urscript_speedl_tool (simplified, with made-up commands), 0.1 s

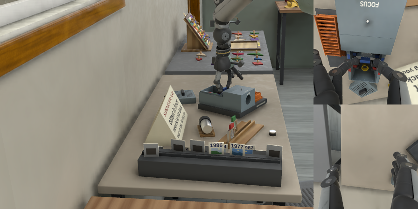R 307 506 2257, 0 100 0, 8 0 -100, 126, tips 0 -75 145, 23 74 147, 0 74 147, -23 74 147. L 260 596 1838, 4 100 6, -67 7 -74, 36, tips 0 28 145, 23 -104 128, 0 -25 147, -23 -103 128. Base. Camera 702, -2 34 94, 100 6 0

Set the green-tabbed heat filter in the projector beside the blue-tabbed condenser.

right: speedl(in_tool([0.000, 0.000, 0.000, 0.00, 0.00, 0.00]), a=5)
right: rq_move(0)
right: set_thumb([0.000, 0.000, 0.000])
right: set_index([0.000, 0.000, 0.000])
right: set_middle([0.000, 0.000, 0.000])
right: set_ring([0.000, 0.000, 0.000])
left: speedl(in_tool([0.000, 0.000, 0.000, 0.00, 0.00, 0.00]), a=5)
left: rq_move(183)
left: set_thumb([0.000, 0.000, 0.000])
left: set_index([0.000, 0.000, 0.000])
left: set_middle([0.000, 0.000, 0.000])
left: set_ring([0.000, 0.000, 0.000])
set_base([0.000, 0.000, 0.00])
